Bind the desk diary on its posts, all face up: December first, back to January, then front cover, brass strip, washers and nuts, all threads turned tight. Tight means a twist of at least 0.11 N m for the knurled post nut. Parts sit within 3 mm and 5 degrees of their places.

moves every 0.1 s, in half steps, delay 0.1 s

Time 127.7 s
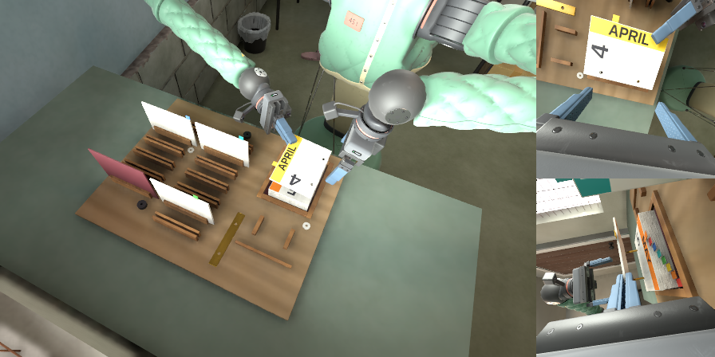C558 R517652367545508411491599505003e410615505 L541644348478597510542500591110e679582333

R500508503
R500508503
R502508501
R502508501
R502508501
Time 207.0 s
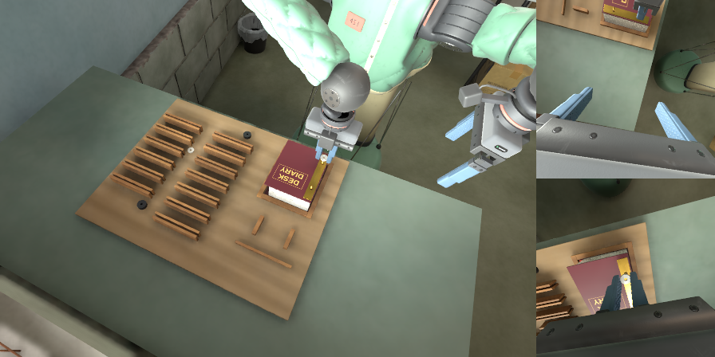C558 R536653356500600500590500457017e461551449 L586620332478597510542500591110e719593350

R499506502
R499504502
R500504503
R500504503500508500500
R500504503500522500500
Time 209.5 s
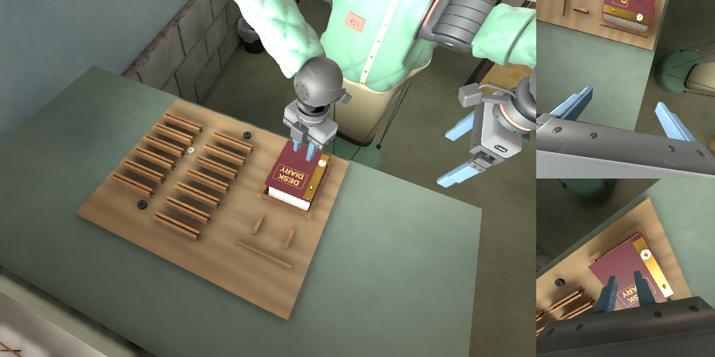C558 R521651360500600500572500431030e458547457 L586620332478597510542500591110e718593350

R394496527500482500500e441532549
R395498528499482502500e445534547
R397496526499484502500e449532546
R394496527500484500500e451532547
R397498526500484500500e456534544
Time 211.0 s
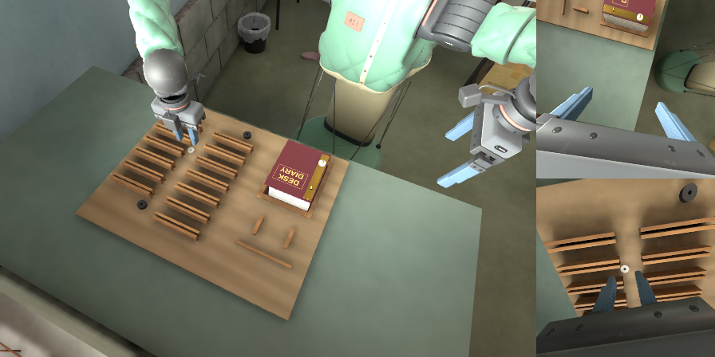C558 R449663377501600500594500465033e422573496 L586620332478597510542500591110e719594350

R502506504
hold
hold
R499498502
hold
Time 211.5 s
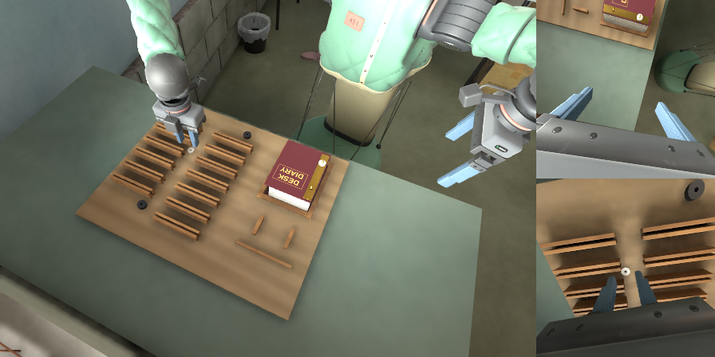C558 R449664377500600500594500465033e421575496 L586620332478597510542500591110e719594350

hold
hold
R502498501
hold
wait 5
R499516504
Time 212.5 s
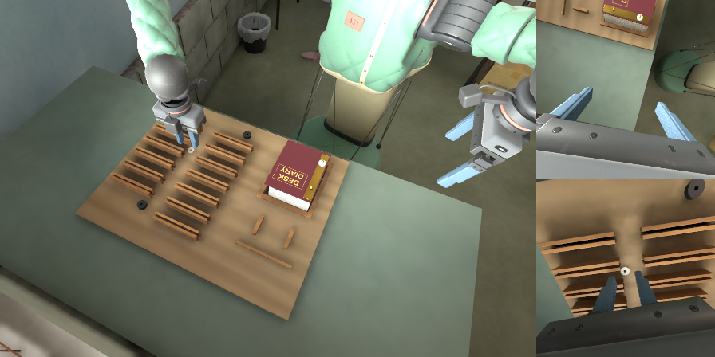C558 R449664376500600500594500465033e421575496 L586620332478597510542500591110e719594350

R497532503
R497538503
R499530502
R500516503
hold
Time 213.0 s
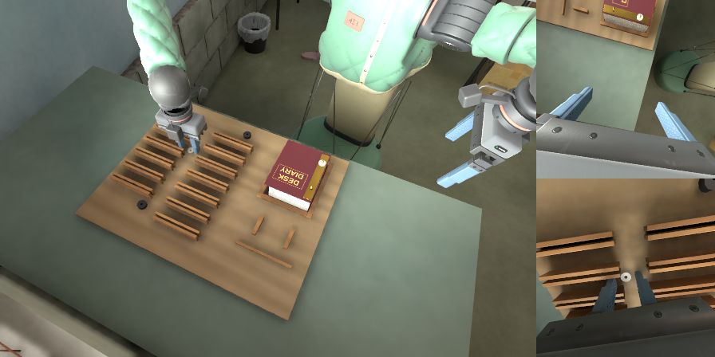C558 R449671377500600500594500465033e420578495 L586620332478597510542500591110e719594350

R500498503
R500500503500500500467
hold
hold
hold
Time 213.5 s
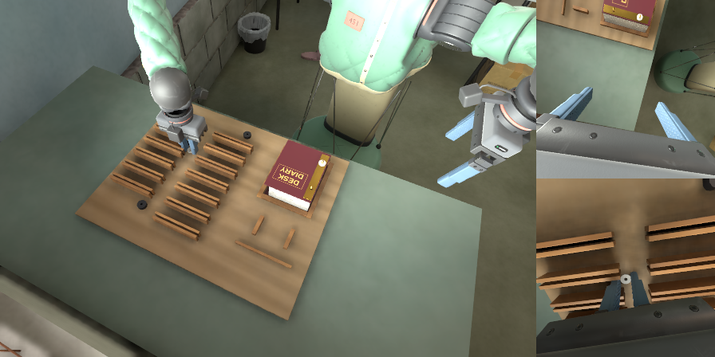C558 R449672377500600500594500465017e420579494 L586620332478597510542500591110e719594350

hold
hold
R500480503e506492490
R500460503
R500428503
R500408503e511470502
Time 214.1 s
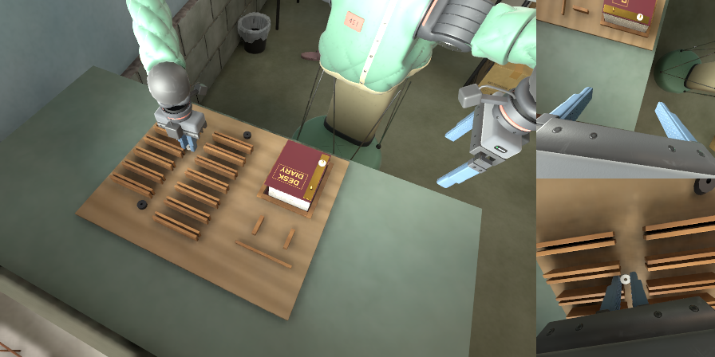C558 R449667377500600500594500465017e421576495 L586620332478597510542500591110e719594350

R500394503e514462505
R502390501e516464500
R511392496e518466495
R525400490e523464480
R554428475e527468457
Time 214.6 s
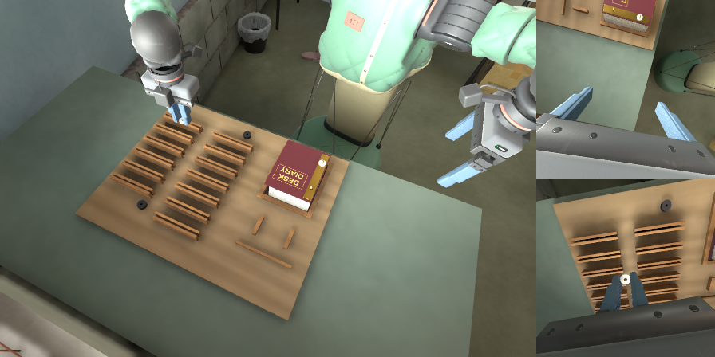C558 R452637375500600500594500465017e426564499 L586620332478597510542500591110e719594350

R578456462e531474437
R594482457e535482424
R598492456e535488421
R596498457e536490420
R596498457e540492418
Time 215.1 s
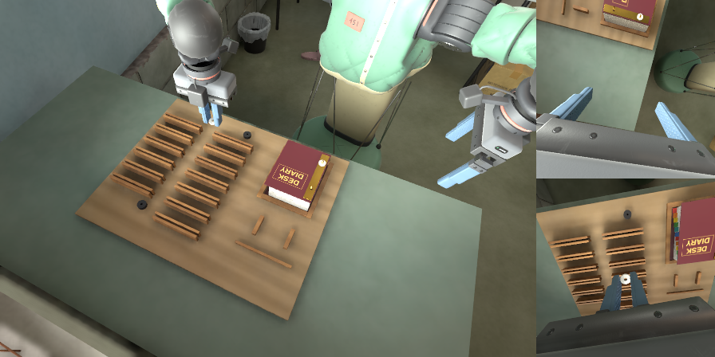C558 R475632364500600500594500465017e435557482 L586620332478597510542500591110e719594350

R598498455e544494416
R599498454e548494415
R598498455e551496417
R598496455e554498417
R599498454e558502415
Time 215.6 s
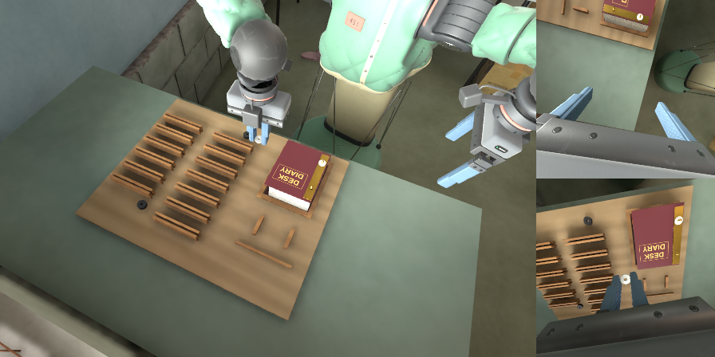C558 R502632351500600501594500465017e448553463 L586620332478597510542500591110e719594350

R598504456e557506417
R592522459e557516417
R587540462e553524419
R563562470e538536430
R543576482e525540442
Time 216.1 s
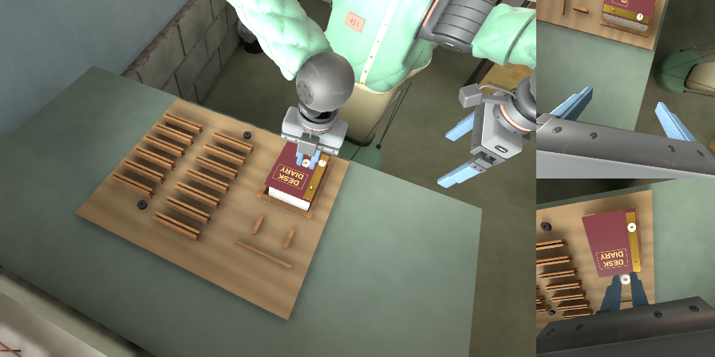C558 R525640339500600501594500465017e461555445 L586620332478597510542500591110e719593350

R518566495
R506548502
R499526504
R499512504
R500504503
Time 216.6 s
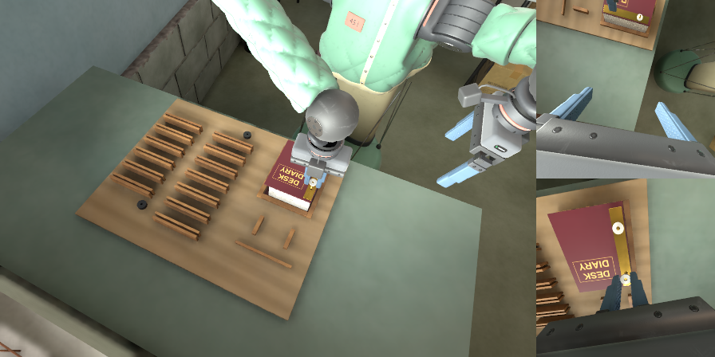C558 R527652338500600500594500465017e461560441 L586620332478597510542500591110e719593350

hold
hold
R499496502
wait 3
R499500502
R499502502
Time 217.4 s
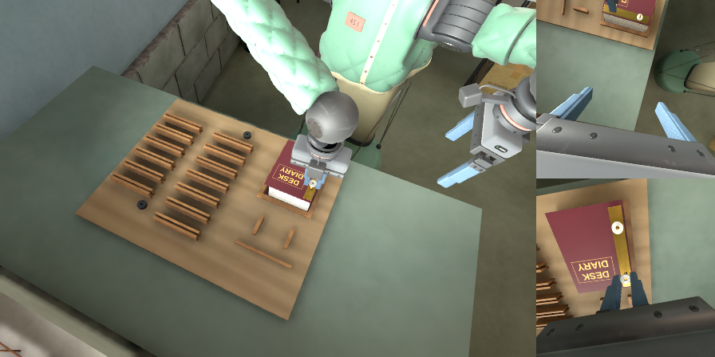C558 R527653338500600500594500465017e461561441 L586620332478597510542500591110e719593350

R499504502
R500504503
R500504503
R500504503500502500500
R500504503500516500500
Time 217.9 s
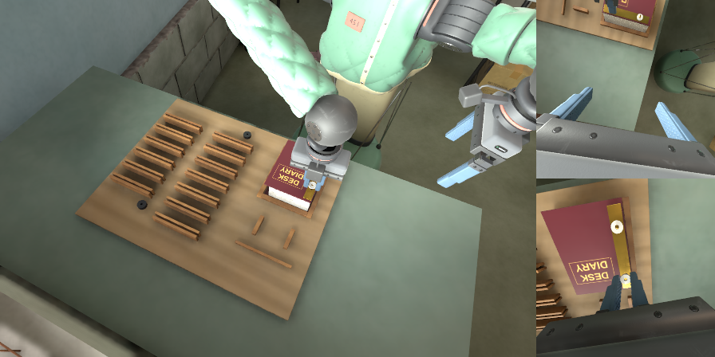C558 R527655338500600500594500465017e461561440 L586620332478597510542500591110e719593350

R500504503500530500500e516498488
R499506502499536502500
R499508502499538502500
R500512503500538500500
R499510502500534500500e515500486
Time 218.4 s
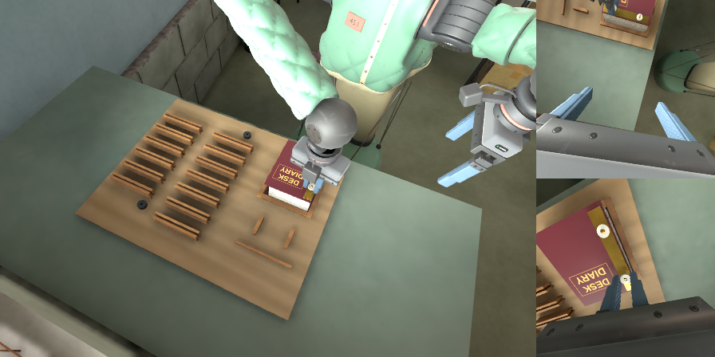C558 R527657338499600500580501440017e464559440 L586620332478597510542500591110e719594350

R499504502498520499500
R500496503500498500500
R500496503500492500500
hold
hold
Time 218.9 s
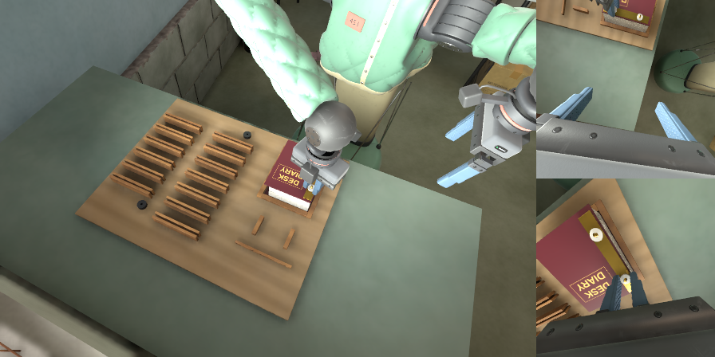C558 R527658338500600501574501433017e465558439 L586620332478597510542500591110e719593350

hold
hold
R499496502500500500513
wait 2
R500498503
R499496504
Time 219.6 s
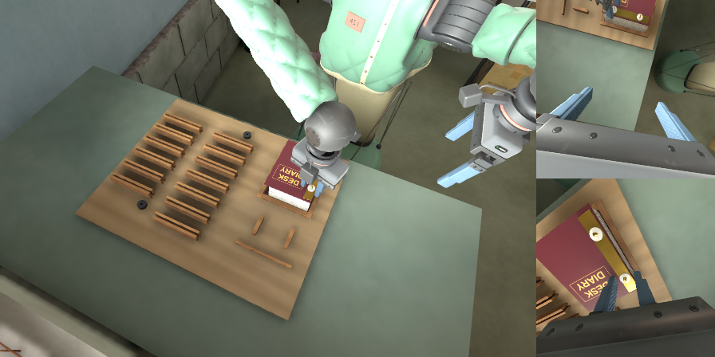C558 R527658338500600501574501433030e465558439 L586620332478597510542500591110e719593350

R495486509
R490472515497500500503
R475466537
R457466561
R443478577e451490561
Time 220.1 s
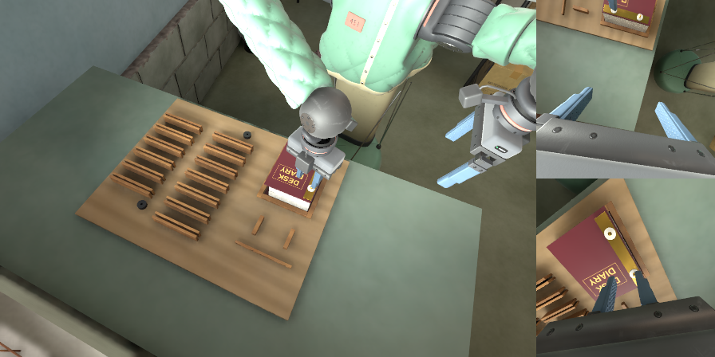C558 R522652345500600499574500433033e459555448 L586620332478597510542500591110e719593350

R436486585e448492569
R435492586501498498500e448498569
R436498585501498498503e448504569
R435498586e448506574
R437498586500498500500e450510575
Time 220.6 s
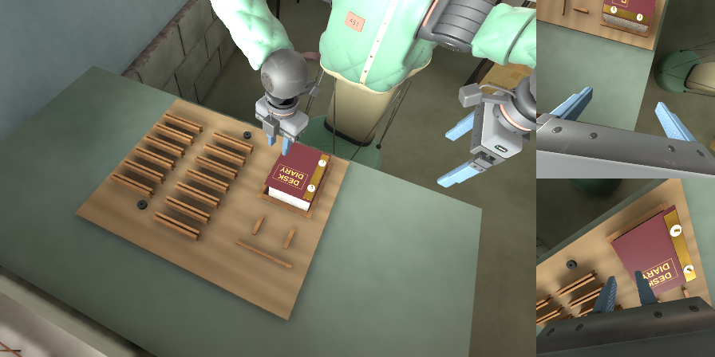C558 R507651365500600499575499434033e447552466 L586620332478597510542500591110e719594350

R435502589e451512580
R436510588e454516577
R443524577e457524564
R450540566e463530548
R469546542e477528517
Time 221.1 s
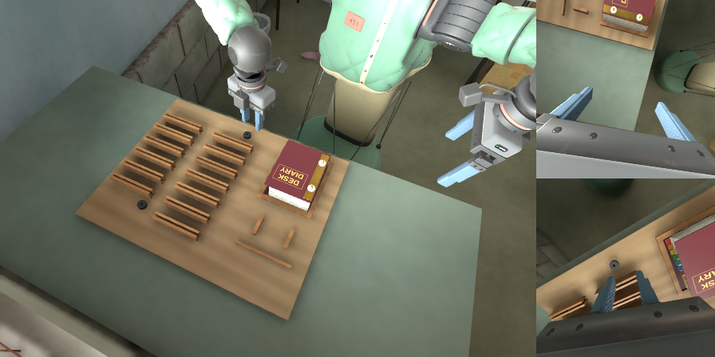C558 R490656388501600499575499434036e432555492 L586620332478597510542500591110e719594350

R484542521
R498528506
R500516503500498500500
hold
R499498504500500500500
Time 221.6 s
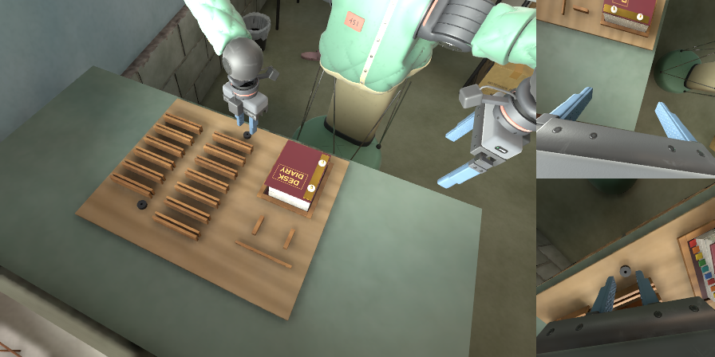C558 R488664390501600499576499435036e430559492 L586620332478597510542500591110e719594350

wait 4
R500498503
hold
hold
R500516503
R499532502e487538478
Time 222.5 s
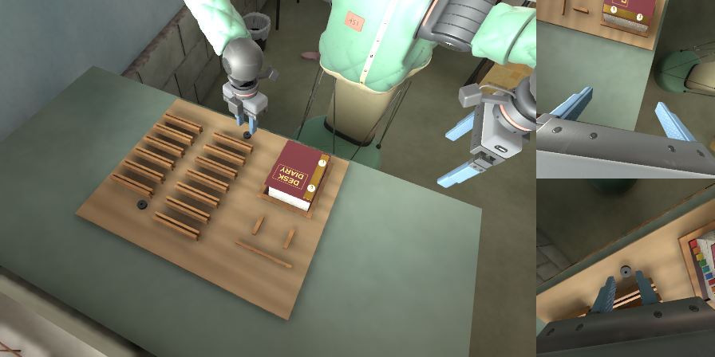C558 R488664390500600500576499435036e430559492 L586620332478597510542500591110e719594350

R499538502e479556479
R499532502e482548481
R500518503e493526483
Re499510486
hold
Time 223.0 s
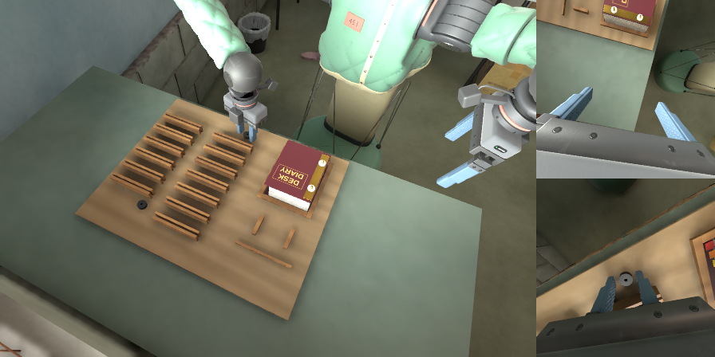C558 R487672390501600500576499435036e427567490 L586620332478597510542500591110e719594350

hold
R499500502500500500464
hold
hold
hold
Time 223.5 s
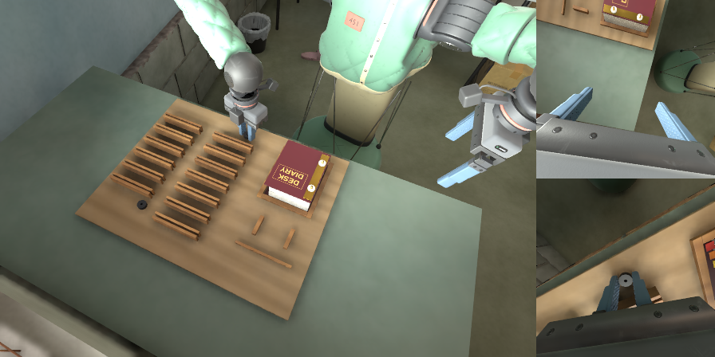C558 R488672390500600500576500435021e427567489 L586620332478597510542500591110e719594350

hold
hold
R500482503
R503462500
R511440494
R523424486e520472486
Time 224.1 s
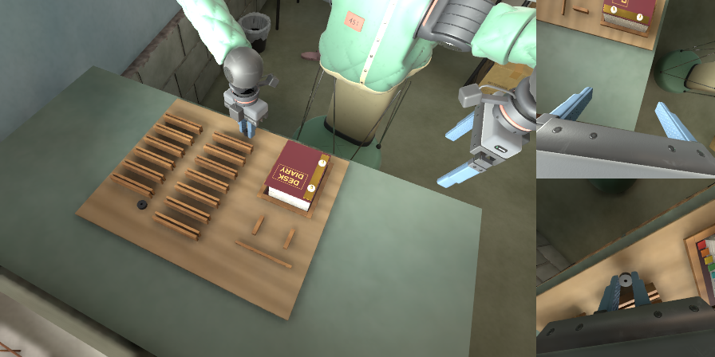C558 R488665389500600500576500435021e428564491 L586620332478597510542500591110e719594350

R542424470e532466464
R558438458e539470444
R570458447e545480422
R577476443e547488411
R578490441e548496409
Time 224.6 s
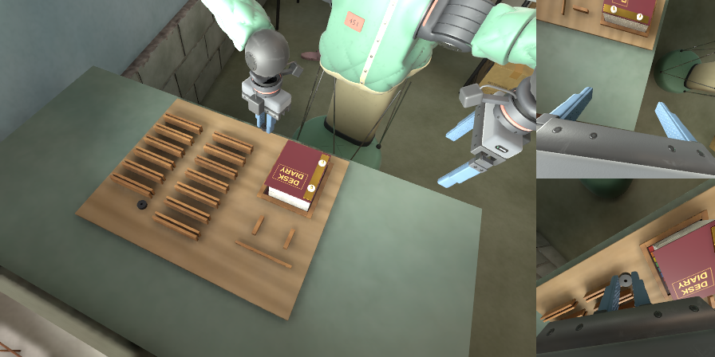C558 R504652377500600500576500435021e438556477 L586620332478597510542500591110e719594350

R578496441e552500407
R578498441e554504409
R580496442e555506410
R579498444e557510414
R568498450e552512426
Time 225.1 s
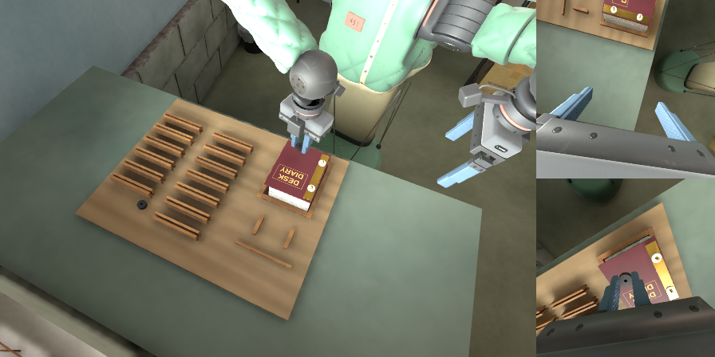C558 R524651362500600500576500435021e450554459 L586620332478597510542500591110e719594350

R551498463
R534496477
R516500490
R504504498
R500504503
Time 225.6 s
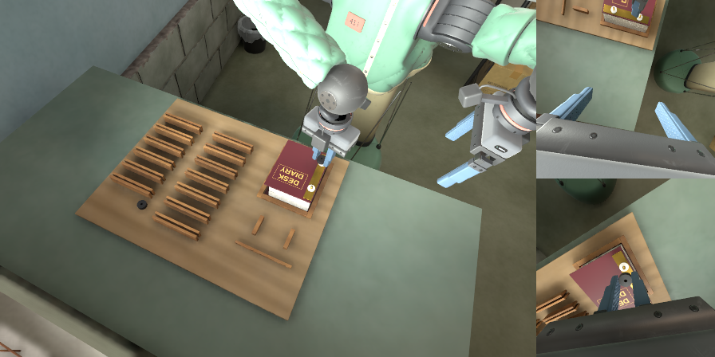C558 R534652354500600500576500435021e458555448 L586620332478597510542500591110e718594350

R500502503
hold
hold
hold
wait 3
R502498507
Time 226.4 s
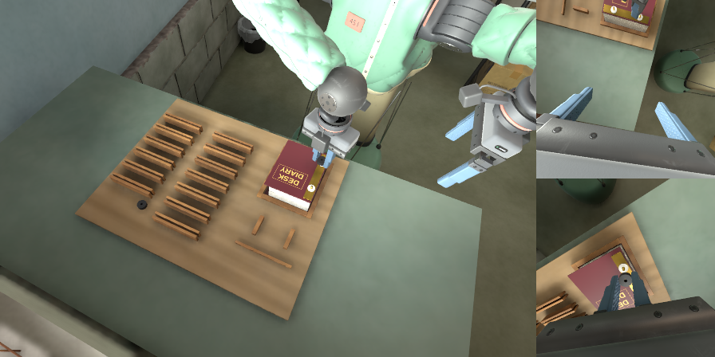C558 R534653354500600500576500435021e459556448 L586620332478597510542500591110e719594350

R505500510
R506502511
R506502511
R505500510
R503500508
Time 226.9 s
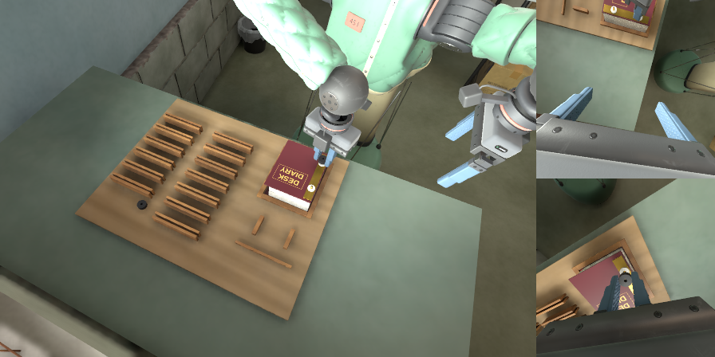C558 R535654356500600500576500435021e459555448 L586620332478597510542500591110e719594350

R500500506
R499502504500502500500
R500504503500516500500e511500488
R500504503500530500500
R500500503499536502500
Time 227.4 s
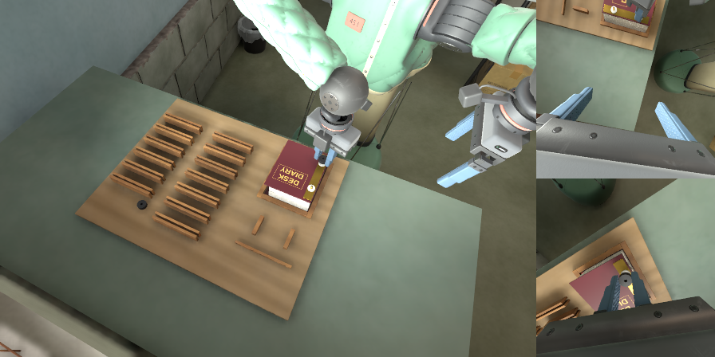C558 R535655356500600500570500429021e460554448 L586620332478597510542500591110e719594350

R500500503500538500500
R500502503500538500500e518492489
R499502502500534500500
R500500503500522500500
hold
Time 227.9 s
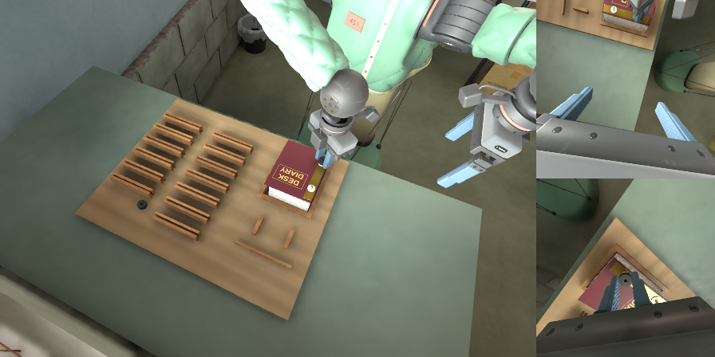C558 R536656356500600500546500411021e463550448 L586620332478597510542500591110e719593350

hold
R500498503498516499500
R500498503499532502500
R500498503499544502500e526484491
R500498503500552500500
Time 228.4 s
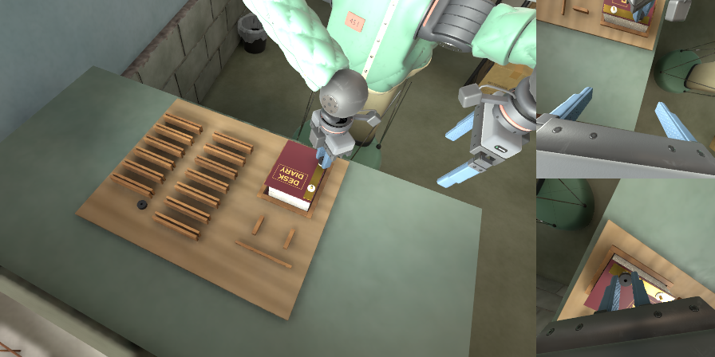C558 R536656356500600500532500405021e464549448 L586620332478597510542500591110e719594350

R500498503500556500500
R500498503500552500500e529482491
R500498503500534500500
hold
hold
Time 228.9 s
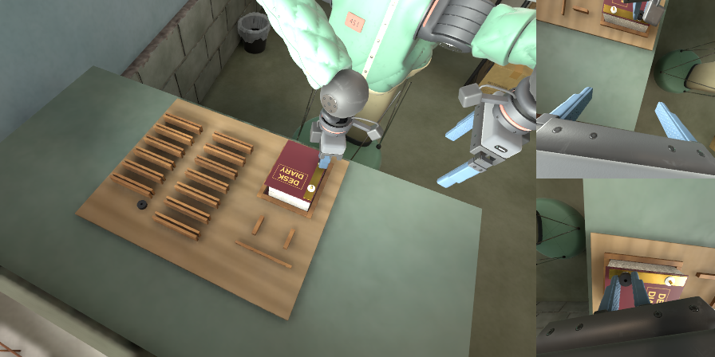C558 R536656356500600500489500401021e471542449 L586620332478597510542500591110e718594350

hold
R500500503498486499511
R500502503498466499500
R500504503500432500500e469548481
R500502503500402500500
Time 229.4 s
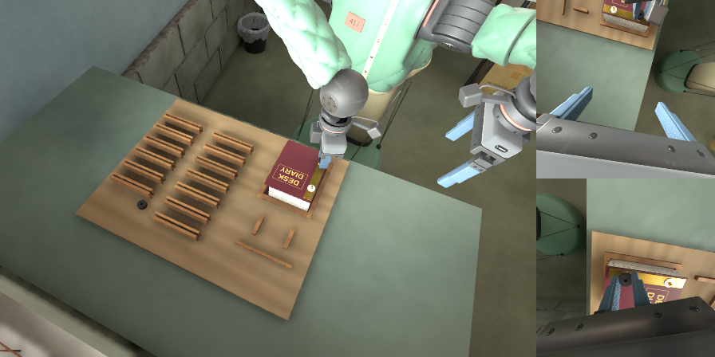C558 R536656356500600500499500400029e469544448 L586620332478597510542500591110e718594350

R499498502500388500500e455566482
R499496502500386500500
R500496503500386500500e465562482
R500498503500386500500
R502498504500388500500e474558485
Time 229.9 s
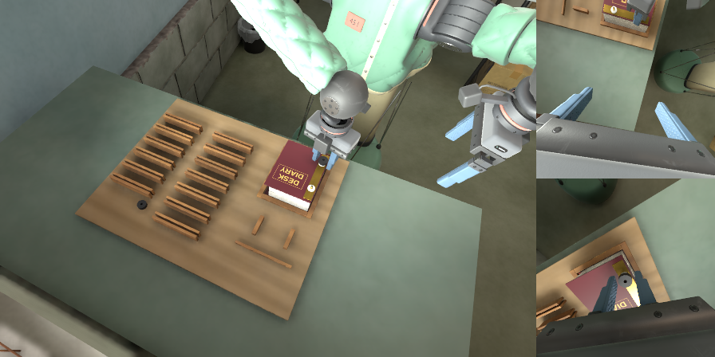C558 R536657356500600500588500453032e456561446 L586620332478597510542500591110e719593350

R500498503500390500500
R500496503500388500500e478554486
R500498503500386500500e481552486
R500498503500386500500e483550485
R500498503500386500500
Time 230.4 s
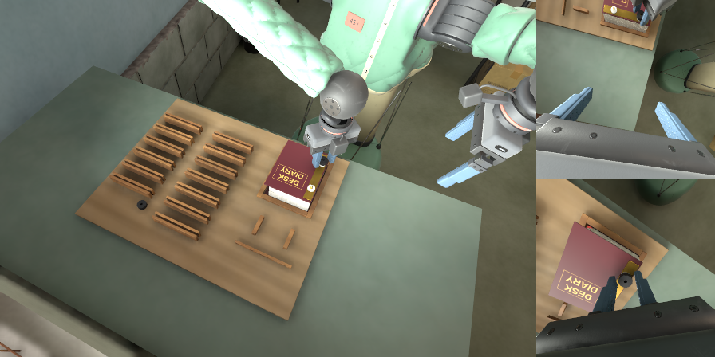C558 R536657356500600500586500552032e450573445 L586620332478597510542500591110e719594350

R500496503500386500500e486548488
R497498503500386500500
R500498503500384500500e493542486
R500498503500388500500
R500498503500390500500e496538486
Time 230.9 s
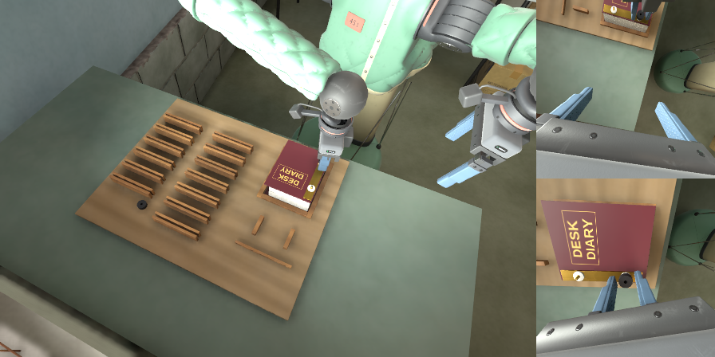C558 R536657356500600501497499600032e446583443 L586620332478597510542500591110e719594350

R500496503500388500500
R500496503498388499500e496536489
R500498503498386499500
R497498503500386500500e496538489
R497498503500402500469
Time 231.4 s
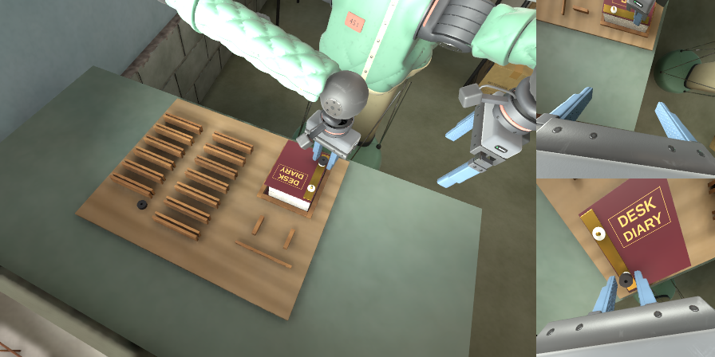C558 R536657356500600500413500549032e444592442 L586620332478597510542500591110e719594350

R500496503500476500500e502514491
R500498503500558500500e508490494
R500496503499598502500
R500496503499606502500e511478496
R500496503500606500500
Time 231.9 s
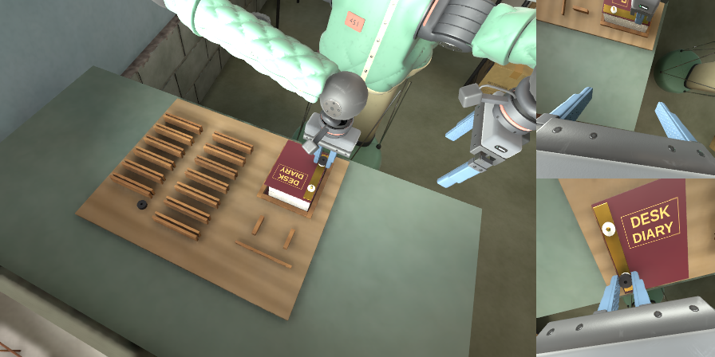C558 R536657356500600500418500558021e444590442 L586620332478597510542500591110e719593350

R500496503500606500500e510478498
R500496503500608500500e514472496
R500496503500606500500
R500494503500606500500e514476496
R500494503500608500500e517470496
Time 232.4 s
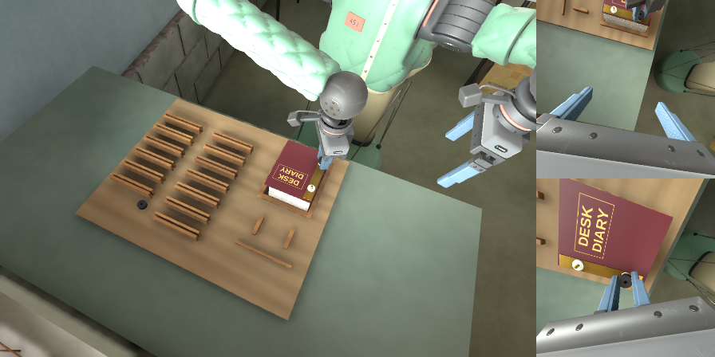C558 R536657356500600500512500599021e447580444 L586620332478597510542500591110e719594350

R500494503500606500500
R500494503500608500500e520470496
R500494503500608500500
R500494503500608500500e522466496
R500494503500608500500
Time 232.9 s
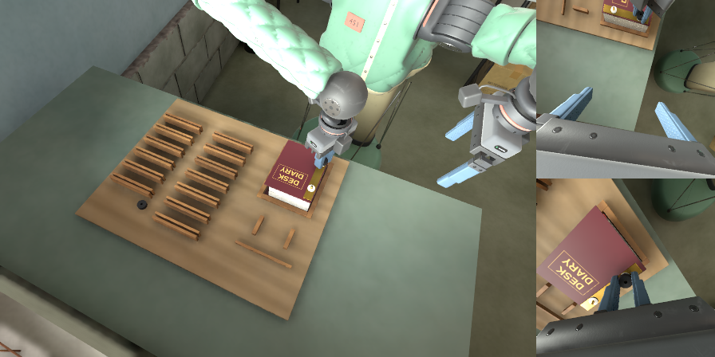C558 R536657356500600500589500545021e451570445 L586620332478597510542500591110e719594350

R500494503500606500500e525464496
R500494503500608500500
R500494503500606500500e531462495
R500494503500606500500
R500494503499608502500e537458495
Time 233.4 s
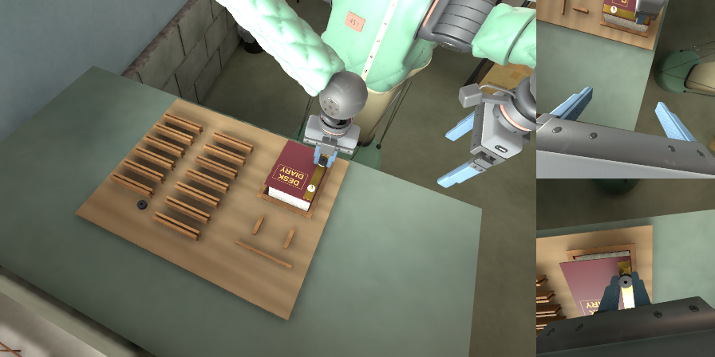C558 R536657356500600500591500459021e456561446 L586620332478597510542500591110e719594350

R500494503499608502500e541456496
R500494503500606500500e544458496
R500494503500608500500
R500494503500600500500e546460493
R499494502500562500500
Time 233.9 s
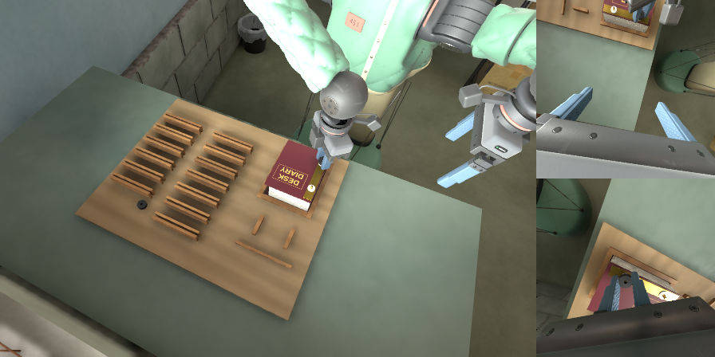C558 R536657356500600500507500400021e468545448 L586620332478597510542500591110e719594350

R499494502500522500500
hold
hold
R500494503499484502510
R500494503499464502500
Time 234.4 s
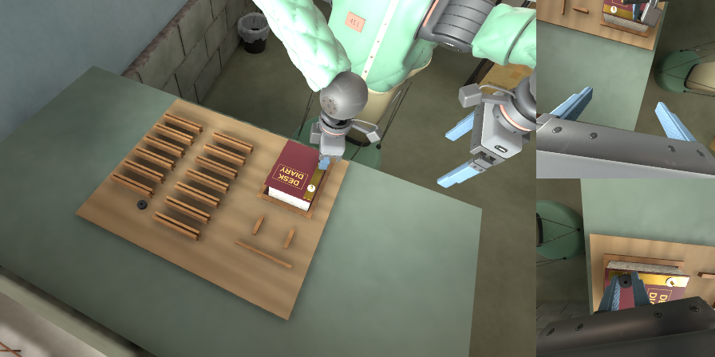C558 R536657356500600500489500401021e469544448 L586620332478597510542500591110e719593350

R500496503500432500500e469544486
R497500503500404500500
R497500503500390500500e455566484
R500498503501388498500e462564483
R502496504501388498500
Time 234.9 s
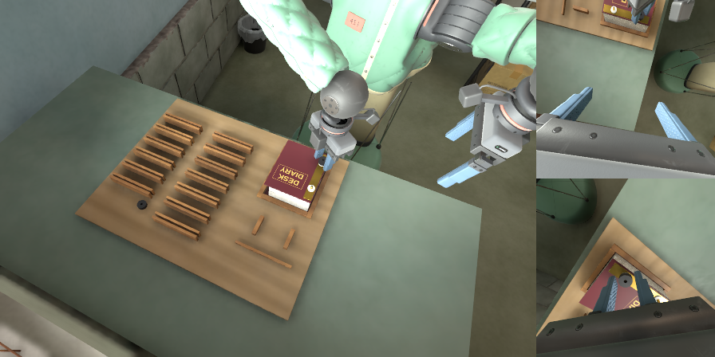C558 R536657356500600500561500421031e459556447 L586620332478597510542500591110e719593350

R502498504500388500500e469562484
R500498503500388500500e476556485
R500498503500386500500
R500498503500388500500e478556486
R499498502498388499500e483550485
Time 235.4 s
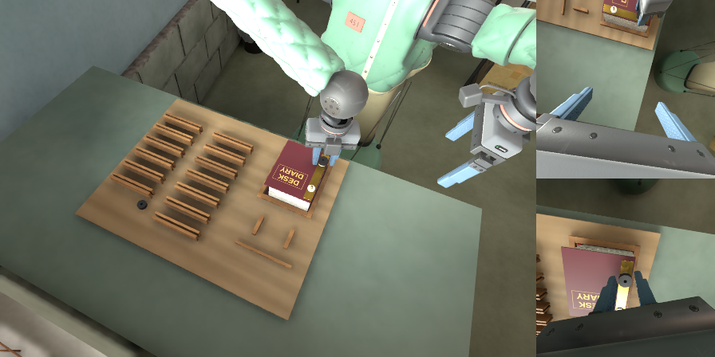C558 R536657356500600500599500513031e451569445 L586620332478597510542500591110e719594350

R500496503500386500500
R500498503500388500500e486550485
R500498503500388500500
R500496503500388500500e491544486
R500498503500388500500
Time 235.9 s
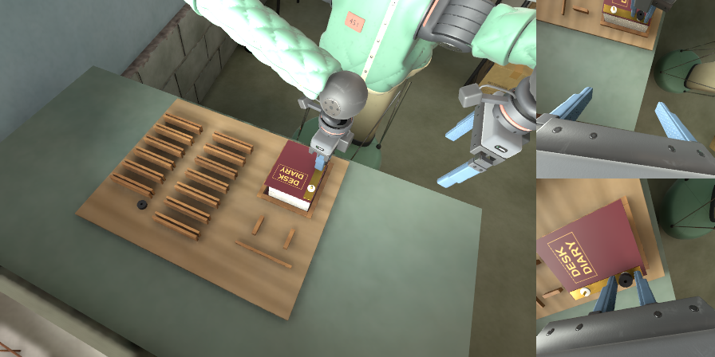C558 R536657356500600500547499588031e447578444 L586620332478597510542500591110e719594350

R500496503498386499500e495538488
R499500504500386500500
R500496503500388500500e495540488
R500498503500386500500e495542488
R499496502498384499500e496538489
